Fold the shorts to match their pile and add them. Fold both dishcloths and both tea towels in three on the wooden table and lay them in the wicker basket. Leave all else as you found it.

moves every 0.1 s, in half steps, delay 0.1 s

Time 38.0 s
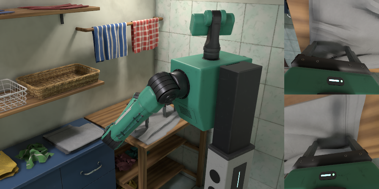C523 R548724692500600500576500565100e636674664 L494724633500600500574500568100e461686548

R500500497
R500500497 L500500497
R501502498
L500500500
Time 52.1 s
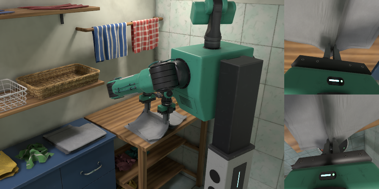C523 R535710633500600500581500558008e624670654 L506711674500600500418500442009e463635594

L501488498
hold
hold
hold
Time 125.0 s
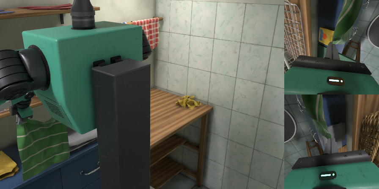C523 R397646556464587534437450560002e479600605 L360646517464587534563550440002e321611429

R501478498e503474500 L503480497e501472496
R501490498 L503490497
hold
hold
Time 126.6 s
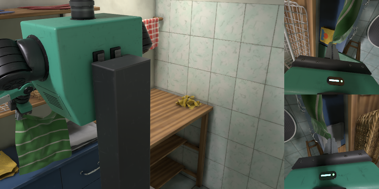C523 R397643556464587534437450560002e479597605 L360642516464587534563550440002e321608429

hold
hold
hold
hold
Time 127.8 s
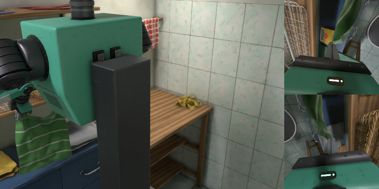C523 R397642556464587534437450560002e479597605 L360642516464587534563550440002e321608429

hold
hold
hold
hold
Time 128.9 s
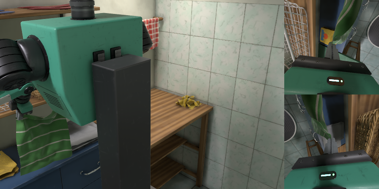C523 R399642557465587535437450560002e483597607 L362642518464587535562550440002e324608432

B492469495
B491463494
B490458493
B489453492
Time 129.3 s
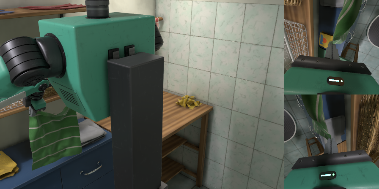C523 R414642566465587535438450561002e500597616 L377642528464587535561550439002e337608443

B487448492
B486443491
B485439490
B484436489
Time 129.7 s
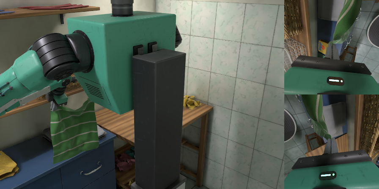C523 R437642581466587536440450563002e526597628 L399642543465587536560550437002e358608460

B484434489
B484433489
B483431489
B482431489
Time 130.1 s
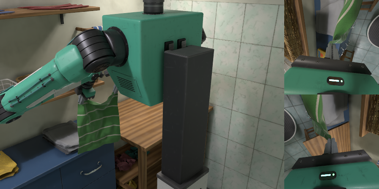C523 R468642598467587537442450565002e557597642 L428642562466587537558550435002e384608480

B483431489
B483432489
B484434489
B484436489
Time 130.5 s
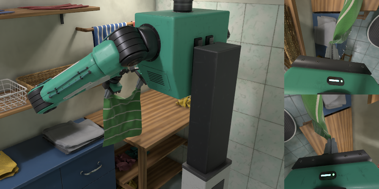C523 R499642614468587538444450567002e590597655 L458642579468587538555550433002e411608499

B485440490
B486443491
B487447491
B488451492
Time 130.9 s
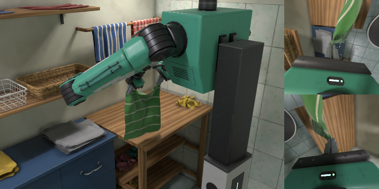C523 R527642628469587539446450568002e618597666 L484642594469587539553550432002e435608514

B489457493
B491463494
B493468495
B494474496
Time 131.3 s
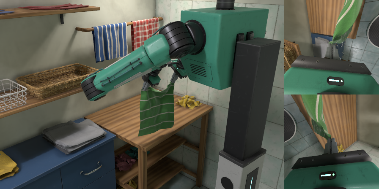C523 R546642636470587540448450569002e636597672 L503642604469587540552550431002e451608524

B495482497
B497489498
hold
hold
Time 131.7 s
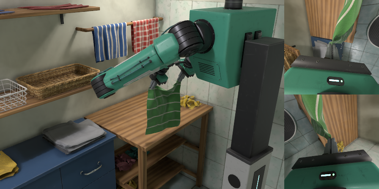C523 R554642640470587540449450570002e642597674 L511642607470587540551550430002e456608527

hold
hold
hold
hold
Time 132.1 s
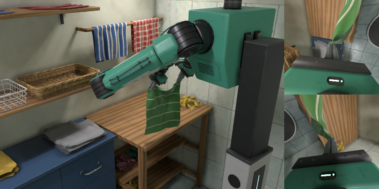C523 R553642639471587540448450570002e642597674 L510642607470587540551550430002e456608527

hold
hold
hold
hold
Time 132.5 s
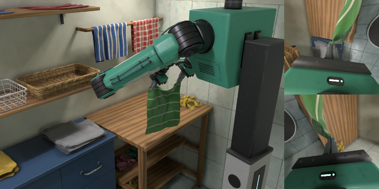C523 R553642639471587540448450570002e642597674 L510642607470587540551550430002e456608527

hold
hold
hold
hold
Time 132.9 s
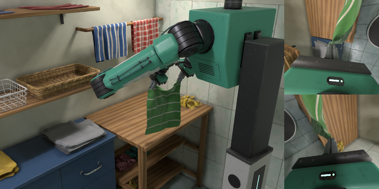C523 R553642639471587540448450570002e642597674 L510642607470587540551550430002e456608527

hold
Re505512494
Re512538479
Re518558468
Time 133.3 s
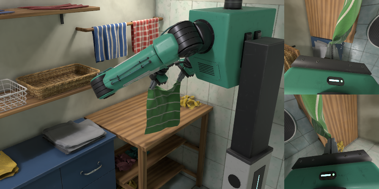C523 R553642639471587540448450570002e644601672 L510642607470587540551550430002e456608527

R501498498e519566461
Re517564457
Re514562454
Re511562452
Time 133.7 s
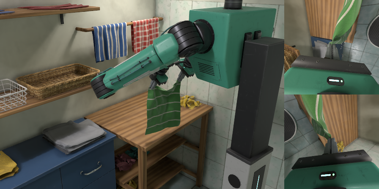C523 R553642639471587540448451570002e647615663 L510642607470587540551550430002e456608527

Re509562448
Re507558444
Re504556441
R501498498e501556439
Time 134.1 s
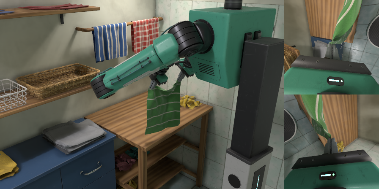C523 R553642639471587540448451570002e649628650 L510642607470587540551550430002e456608527

Re499550440
hold
hold
hold
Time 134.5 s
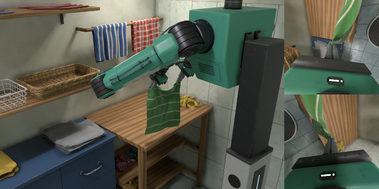C523 R553642639471587540448450570002e649634643 L510642607470587540551550430002e456608527

hold
hold
R514502496500496500500 L513502484500496500500
R525508494498490499500 L525506472498490499500
R529508495497488500500 L530508465498488499500
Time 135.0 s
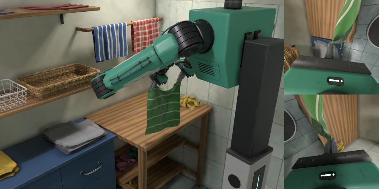C523 R555643639470587539446451568002e653633643 L511643605470587539553550431002e457610528

R529508495497490500500 L530508465498488499500
R529510495498490499500 L530510465498488499500
R527508496500488497500 L529510467498488499500
R527508496498488499500 L529510467498488499500
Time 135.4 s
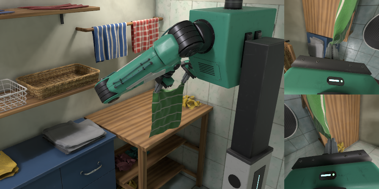C523 R561645638467588535440452564002e662630644 L518645598467588535560548436002e462616528

R525508494498490499500 L527508470498490499500
R517504495500494500500 L518504478498494499500
R507500498
hold
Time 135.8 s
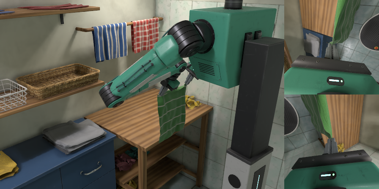C523 R565647638465588532436453561002e668628644 L523647593466588532564547439002e464619528

hold
hold
R503502500e497508497 L501502498
R503510500e497518497 L501510498e497508503
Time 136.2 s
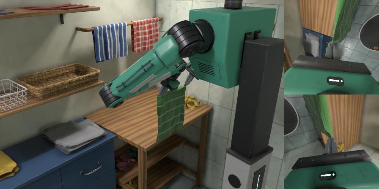C523 R565647638465588532436453561002e668629644 L522647593466588532564547439002e464620528

R501522498e496526499 L500522497e496520502
R500536500e497536500 L500536497e498532499
R500546500e501542498 L498546499e498540496
R503548500e501542498 L498548499e499542494
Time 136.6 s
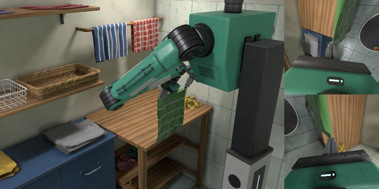C523 R565653638466588532436453561002e668636643 L523653593466588532564547439002e464626528

R503546500e501542498 L500546497e498542496
R501542498e499542502 L501542496e498540499
R501538498e496540502 L500538497e498540499
R500538500e499540502 L498538499e498538499
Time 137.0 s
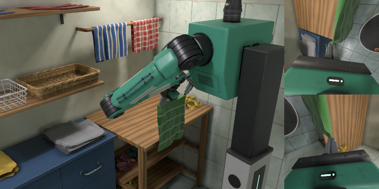C523 R565664638466588532436453561002e668645643 L523664593466588532564547439002e464636528

R500538500e499540502 L500538497e498538499
R501538498e499540502 L500538497e498538499
R503536500e499540502 L500536497e498538499
R503536500e499540502 L500538497e497538500
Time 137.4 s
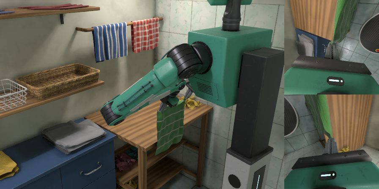C523 R565673638466588532436453561002e668654643 L522672593466588532564547439002e464644528

R501536498e497540503 L500536497e499538502
R501538498e496540502 L500536497e500538500
R501536498e497540500 L500536497e500538500
R501528498e495538503 L500528497e497536503
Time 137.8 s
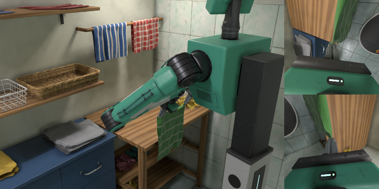C523 R565681638466588532436453561002e668663643 L522681593466588532564547439002e464653528

R501514498e493528505 L500514497e498526506
hold
hold
hold
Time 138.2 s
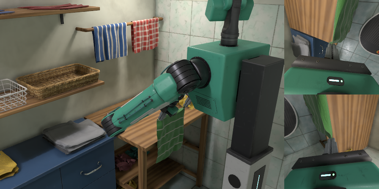C523 R565684638465588532436453561002e668666644 L522684593466588532564547439002e464656529

hold
hold
hold
R503500500
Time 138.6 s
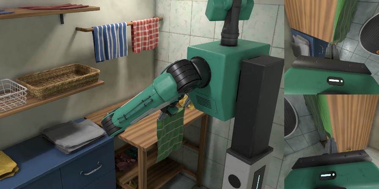C523 R565684638465588532436453561002e668666644 L522684593466588532564547439002e464656529

hold
hold
hold
L500500497
hold
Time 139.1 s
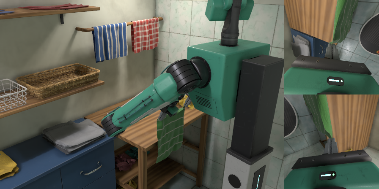C523 R565684638465588532436453561002e668666644 L522684593466588532564547439002e464656529

hold
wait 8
R490518510500500497500 L488518508
R475538521498500496500 L477538522498500499500
R469544526 L470544527497500497500
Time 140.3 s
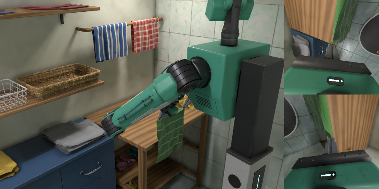C523 R563687639466589532436454561002e666667644 L521687595466588532564547439002e463656527

R470542527497500497500 L469542526498500496500
R471538526 L471540526498500496500
R471536526500500497500 L471538526
R470536525498500496500 L470536527498498499500
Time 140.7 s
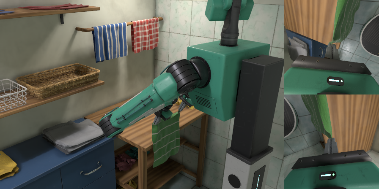C523 R557696645468590530435456562002e662668644 L514696601468590530565543438002e462655524

R469536526 L470536527497500497500
R469532529497500497500 L470534527
R470530527498500496500 L469530526500500497500
R470528527498500496500 L469528526498498496500
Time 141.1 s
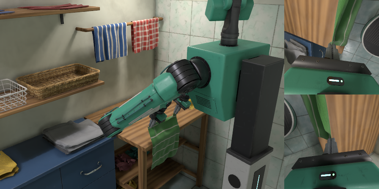C523 R550704652471591528434459563002e656669645 L508704607470591528566541437002e461654524

R470526527495500496500 L469526529497500495500
R470526527495500496500 L469526529494500495500e494490513
R470526527497500495500 L470526527495500496500
R470524527495500493500 L470524527497500495500
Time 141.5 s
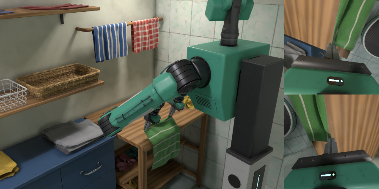C523 R543711658474593525432464564002e648669646 L501711614473593525568537436002e461653526

R470522527495500493500 L470522527495500493500
R467520528495500496500 L467520528497500495500
R468520530495500496500 L466518529497500495500
R466516532497500495500 L466516532495500496500
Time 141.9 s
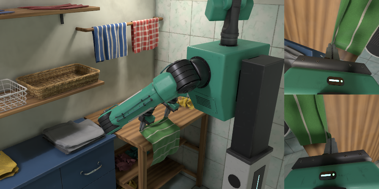C523 R536716665478595521431469565002e639669647 L494716620477595522569531435002e461652529

R465514534497500495500 L465514534495500496500
R464512535495500493500 L462512534495500493500
R461508535495500493500 L460508534495500493500
R458508536495500493500 L460506537495500493500
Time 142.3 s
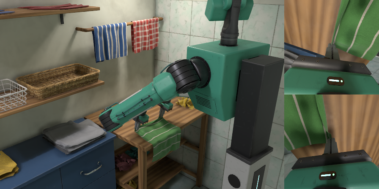C523 R527720673482597517429475566002e627666649 L485720628481597518570526434002e462651534

R459508539495500493500 L459508539495500493500
R456504542494500495500 L455506540494500495500
R459502539494500495500 L459502539494500495500
R476500524 L476498524
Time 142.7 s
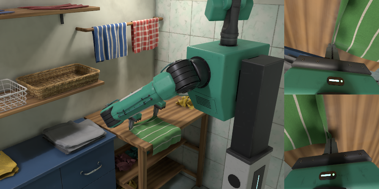C523 R518722682487598512428482567002e613661651 L475722637486598513571519433002e463649542

L492498507
hold
hold
hold
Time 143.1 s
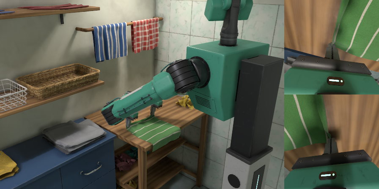C523 R516722684488599512428483568002e611661651 L473722639487598512571518432002e463649543

hold
hold
R501498498 L501498498
hold
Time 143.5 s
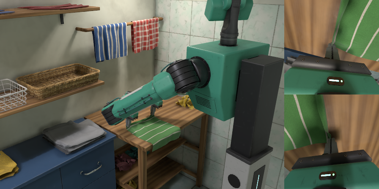C523 R516722684488599512428483568002e611661651 L473722640487598512571518432002e463649543

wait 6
R482498516 L491498508498500499500
R465496531 L483498517
R466494529 L483496517
R481494518 L488494511
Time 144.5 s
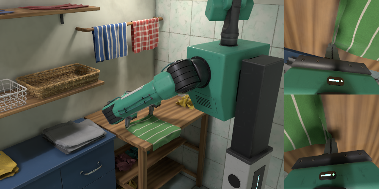C523 R511722688488599511428483568002e604657651 L471722642488599511572517432002e464648546

R494484508505500504500 L497484503505500504500e495490503
R504474498509500508500 L505474497508500506500
R510464490508500509500 L506464492508500509500
R512460489508500509500 L509460492508500509500
